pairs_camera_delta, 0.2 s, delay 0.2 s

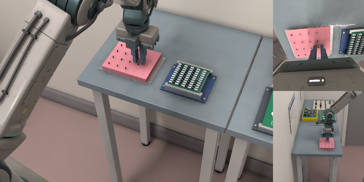R 8 -94 1154, 6 65 76, 90 29 -32, 13. Camera 1651, -5 -65 -76

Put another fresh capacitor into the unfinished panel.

position x=+0 y=+3 z=+4 rotation rx=+0.0 ry=-0.2 rz=+0.0
